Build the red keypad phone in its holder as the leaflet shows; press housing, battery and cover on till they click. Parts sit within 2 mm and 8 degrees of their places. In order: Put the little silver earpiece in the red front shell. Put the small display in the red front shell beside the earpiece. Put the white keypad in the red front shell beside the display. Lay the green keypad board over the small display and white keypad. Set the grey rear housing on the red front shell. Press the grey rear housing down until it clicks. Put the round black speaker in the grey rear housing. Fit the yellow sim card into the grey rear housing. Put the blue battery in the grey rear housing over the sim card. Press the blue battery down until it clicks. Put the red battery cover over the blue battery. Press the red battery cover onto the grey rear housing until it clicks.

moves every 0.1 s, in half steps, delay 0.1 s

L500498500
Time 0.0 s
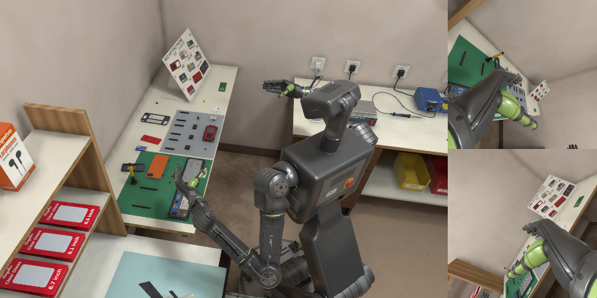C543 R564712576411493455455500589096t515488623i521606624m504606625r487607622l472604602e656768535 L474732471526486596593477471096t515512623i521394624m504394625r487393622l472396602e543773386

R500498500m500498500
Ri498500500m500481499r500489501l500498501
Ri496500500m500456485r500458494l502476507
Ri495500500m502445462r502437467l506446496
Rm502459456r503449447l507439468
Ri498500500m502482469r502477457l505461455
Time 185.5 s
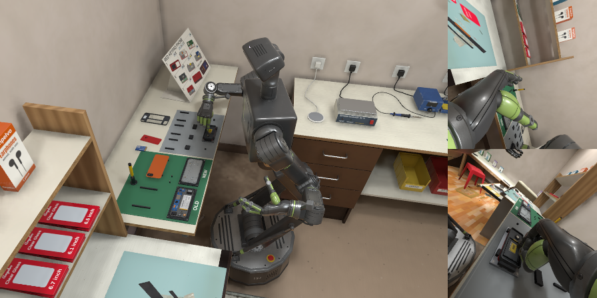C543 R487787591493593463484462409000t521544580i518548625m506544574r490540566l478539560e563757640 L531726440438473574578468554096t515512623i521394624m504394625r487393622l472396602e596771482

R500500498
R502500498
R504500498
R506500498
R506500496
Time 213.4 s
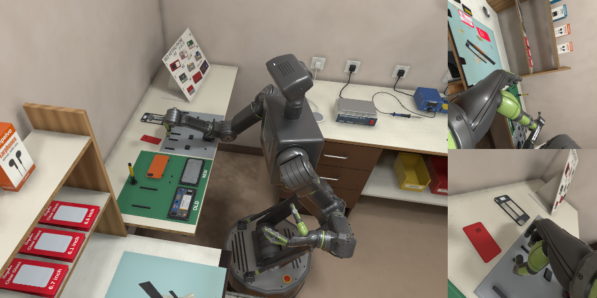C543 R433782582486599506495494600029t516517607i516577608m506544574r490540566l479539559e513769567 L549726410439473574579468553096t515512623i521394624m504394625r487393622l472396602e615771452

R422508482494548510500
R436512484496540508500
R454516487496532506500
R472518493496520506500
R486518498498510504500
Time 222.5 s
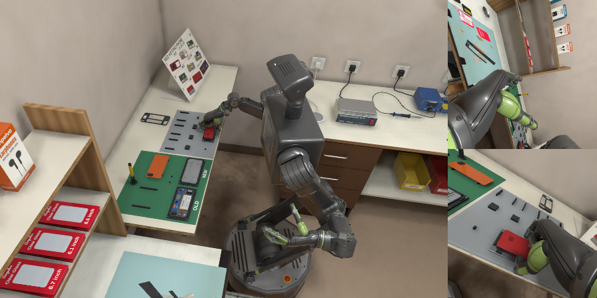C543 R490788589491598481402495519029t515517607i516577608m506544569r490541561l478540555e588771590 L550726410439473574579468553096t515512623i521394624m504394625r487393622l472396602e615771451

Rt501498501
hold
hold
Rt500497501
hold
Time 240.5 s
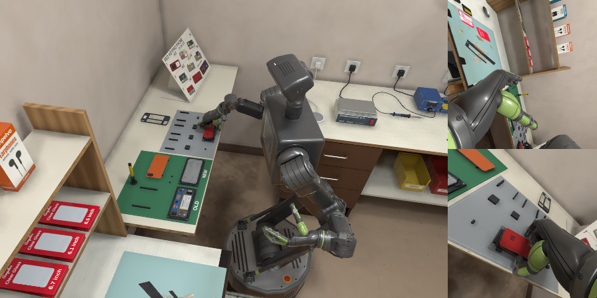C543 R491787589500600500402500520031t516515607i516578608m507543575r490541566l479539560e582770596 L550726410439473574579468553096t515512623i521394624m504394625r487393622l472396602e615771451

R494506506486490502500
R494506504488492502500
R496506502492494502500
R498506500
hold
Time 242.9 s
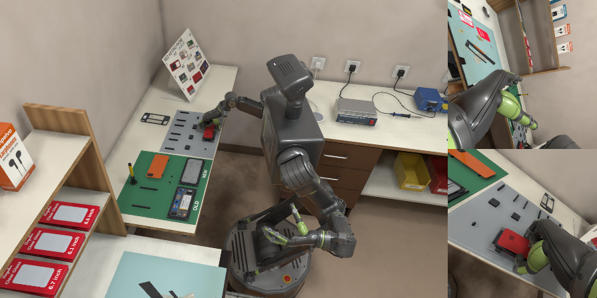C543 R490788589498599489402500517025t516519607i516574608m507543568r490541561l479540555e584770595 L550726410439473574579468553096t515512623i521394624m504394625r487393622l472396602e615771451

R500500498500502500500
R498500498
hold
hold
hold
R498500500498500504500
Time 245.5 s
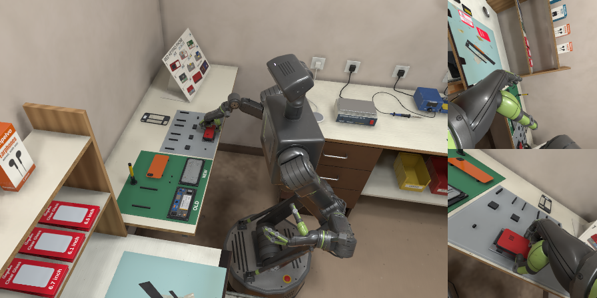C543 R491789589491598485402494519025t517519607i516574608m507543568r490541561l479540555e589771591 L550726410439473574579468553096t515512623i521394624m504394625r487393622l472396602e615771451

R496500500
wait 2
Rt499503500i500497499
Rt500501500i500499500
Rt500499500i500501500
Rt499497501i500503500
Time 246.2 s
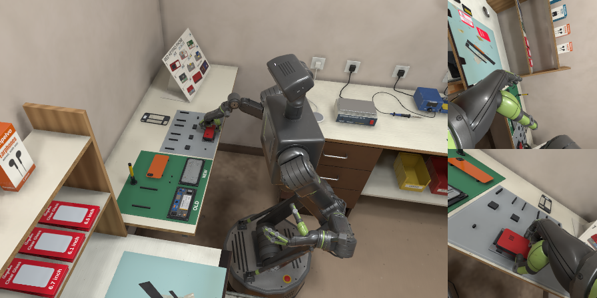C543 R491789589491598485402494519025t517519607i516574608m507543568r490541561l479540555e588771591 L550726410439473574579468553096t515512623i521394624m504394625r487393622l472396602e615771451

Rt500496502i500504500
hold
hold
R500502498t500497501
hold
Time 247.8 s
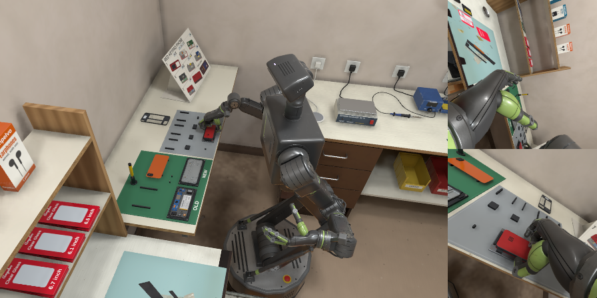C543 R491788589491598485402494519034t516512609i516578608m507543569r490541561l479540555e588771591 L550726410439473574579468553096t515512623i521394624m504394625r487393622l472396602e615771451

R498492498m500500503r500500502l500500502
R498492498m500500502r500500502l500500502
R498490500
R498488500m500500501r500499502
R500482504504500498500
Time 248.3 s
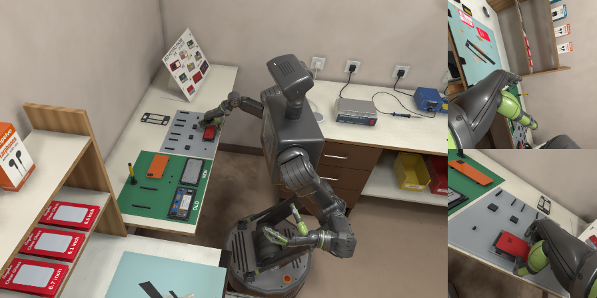C543 R491786589491598485402494519031t515515608i516579609m507543573r490541564l478540559e588771592 L550726410439473574579468553096t515512623i521394624m504394625r487393622l472396602e615771451

R502478510508500496500l501499501
R502482514514502492500
R502488516518502489500
R502494514516500490500
R500498510510500494500
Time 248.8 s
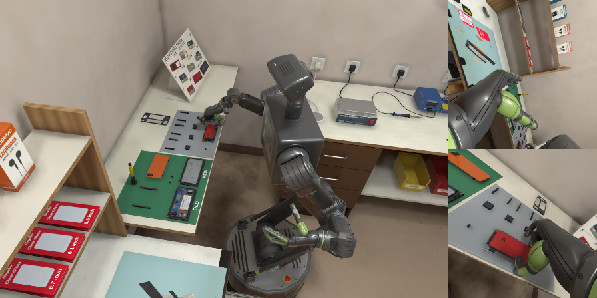C543 R492782593497600496402498519031t515515608i516579609m507543574r490540566l479539560e584767599 L550726410439473574579468553096t515512623i521394624m504394625r487393622l472396602e615771451

R500500504506500496500
hold
R498500500502500498500
hold
hold
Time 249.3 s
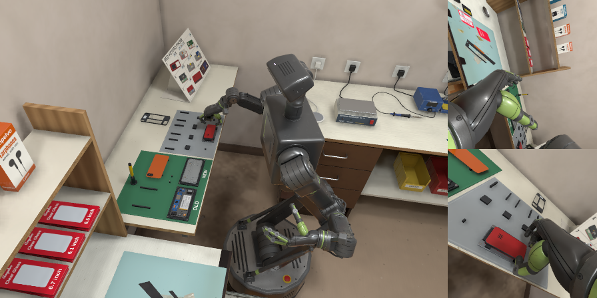C543 R492782594500600501402499519031t515515608i516579609m507543574r490540566l479539560e583767600 L550726410439473574579468553096t515512623i521394624m504394625r487393622l472396602e615771451

hold
R496502492t502511498i502488499
R496506486t500502500i500498500
R495508482500502498500t500501499i500498499
R493510480t500502499i500495499
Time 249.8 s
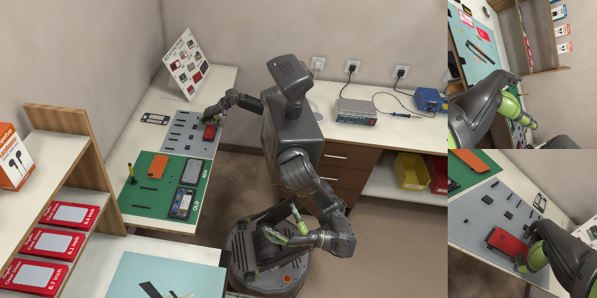C543 R492783593500600501402500520023t516520607i516574608m507543574r490540566l479539560e583767599 L550726410439473574579468553096t515512623i521394624m504394625r487393622l472396602e615771451

R493510482i501494499
R496512486i501495500
R498510492t501504500i500498500
R498510494
hold
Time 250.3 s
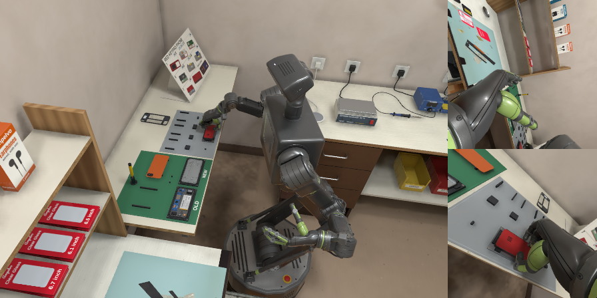C543 R491786589500600501402500520016t517524606i517568608m507543574r490540566l479539560e582769598 L550726410439473574579468553096t515512623i521394624m504394625r487393622l472396602e615771451

Rt500500499i501497499
Rt500501500i500499500
Rt500501499i500497499l500500499
Rt500501500i499501500l500501500
Rl500501500
Rt500500501i500502501l500500501
R498498500
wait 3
R498504500
R498510498
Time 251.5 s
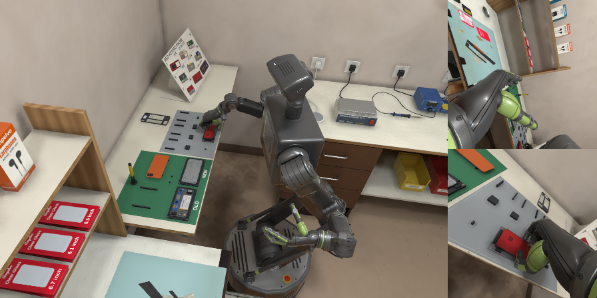C543 R491786589500600500402500520014t517527607i517567608m507543574r490540566l479539560e582769598 L550726410439473574579468553096t515512623i521394624m504394625r487393622l472396602e615771451

R498512498
R498512500
R498510500
R498512498
R498516500
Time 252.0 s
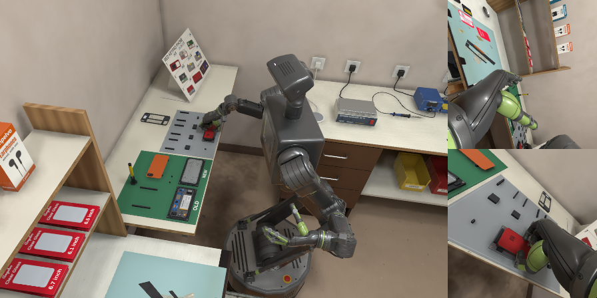C543 R491789589500600501402500520014t517527606i518567607m507543574r490540566l479539560e583769596 L550726410439473574579468553096t515512623i521394624m504394625r487393622l472396602e615771451

R498518500
R498522500i499500501
R498524500t501499501
R500528500i499501502
R500530500
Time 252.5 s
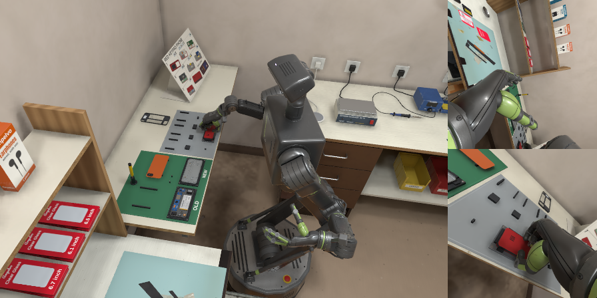C543 R491789589499600501402499520013t517527605i517567606m507543574r490540566l479539560e583770596 L550726409439473574579468553096t515512623i521394624m504394625r487393622l472396602e615771451

R500530500498500496500i499502503
Rt501498503i499502504
hold
hold
Rt501497504i498503505
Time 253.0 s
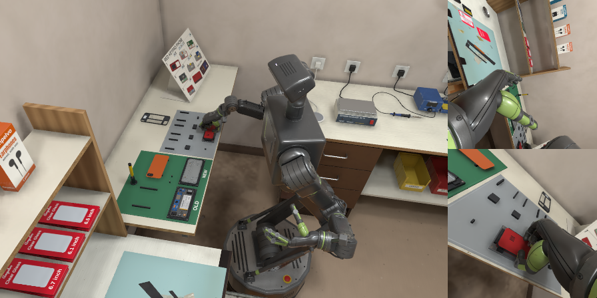C543 R490789589499600501402499520013t517527604i518566606m507543574r490540566l479539560e583770596 L550726409439473574579468553096t515512623i521394624m504394625r487393622l472396602e615771451

Rt501494505i498507505
R502524500t501492505i498509505
R502518500t501491505i497511505
R502510500t501490505i497512505
R502504498t501490504i497512504
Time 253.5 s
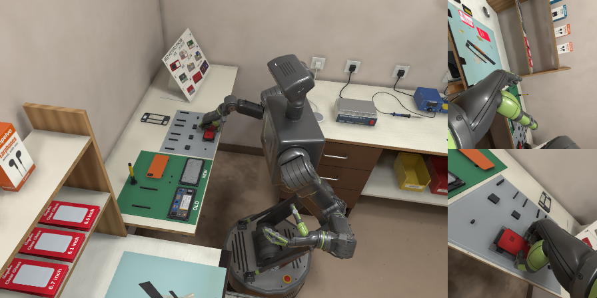C543 R490789589500600500402500520017t517524607i517569608m507543574r490540566l479539560e582770596 L550726410439473574579468553096t515512623i521394624m504394625r487393622l472396602e615771451

R502502500t501491503i498511503
R500500500
R500496500i501497498
R502494500t500497500i501493497
R502484506t500500499
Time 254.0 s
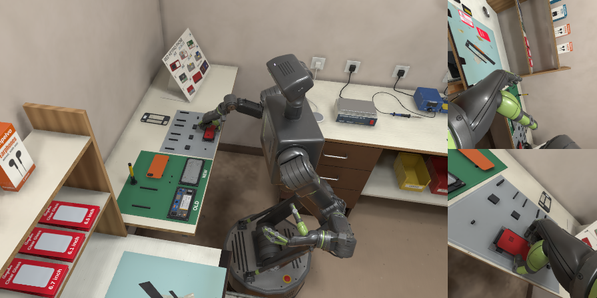C543 R491788589501600500402501520028t518517609i516577610m507543574r490540566l479539560e582769597 L550726410439473574579468553096t515512623i521394624m504394625r487393622l472396602e615771451

R502470512t499504498
R501472518t499505498i500498500
R501484520t499505499i500499500
R502494516t500503499
R500498508
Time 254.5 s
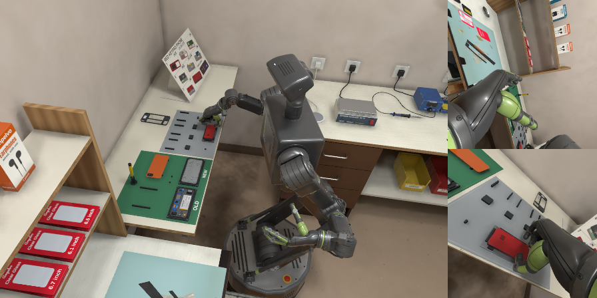C543 R492783593500600500402500520021t517521607i517571608m507543574r490540566l479539560e582767600 L550726410439473574579468553096t515512623i521394624m504394625r487393622l472396602e615771451

R500500504
hold
R498500500
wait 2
R498478498t499492502i499509502
R500456500t498487511i498517515
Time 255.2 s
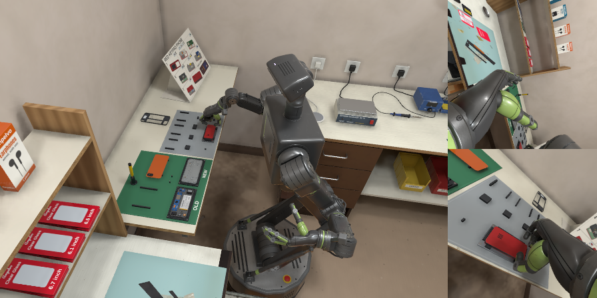C543 R492783594501600500402500520020t517522606i517571608m507543574r490540566l479539560e582767600 L550726410439473574579468553096t515512623i521394624m504394625r487393622l472396602e615771451

R500436500t499484516i499516516
R498428498t499488513i500509510
R498438498
R498454500
R498470500
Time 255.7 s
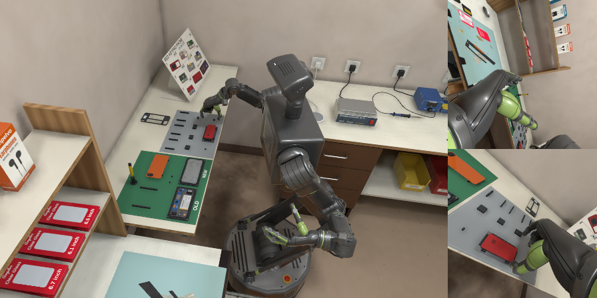C543 R492767594500600500402500520047t515504623i515590624m507543574r490540566l479539560e574763607 L550726410439473574579468553096t515512623i521394624m504394625r487393622l472396602e615771451

R498482498
hold
hold
hold
hold
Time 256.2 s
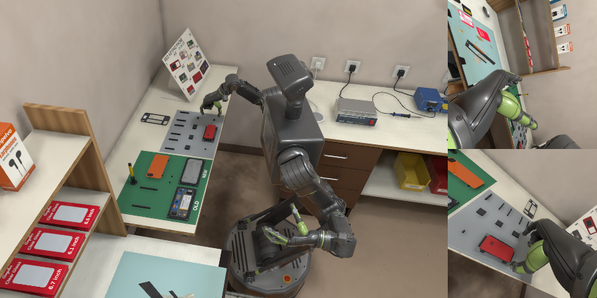C543 R492763594500600500402500520047t515504623i515590624m507543574r490540566l479539560e571761610 L550726410439473574579468553096t515512623i521394624m504394625r487393622l472396602e615771451

hold
hold
hold
hold
hold
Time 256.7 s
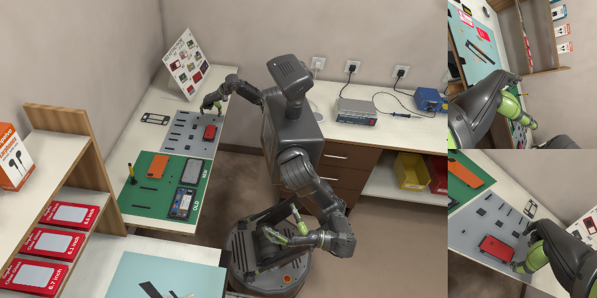C543 R492763594500600500402500520047t515504623i515590624m507543574r490540566l479539560e571761610 L550726410439473574579468553096t515512623i521394624m504394625r487393622l472396602e615771451

hold
hold
hold
hold
hold
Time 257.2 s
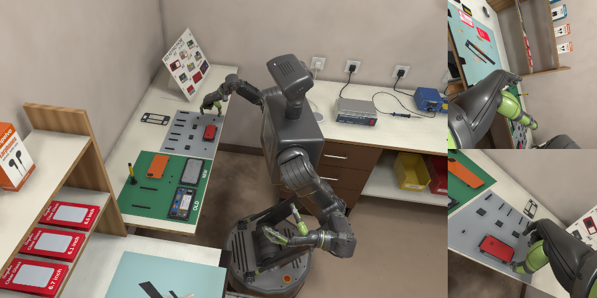C543 R492763594500600500402500520047t515504623i515590624m507543574r490540566l479539560e571761610 L550726410439473574579468553096t515512623i521394624m504394625r487393622l472396602e615771451

done
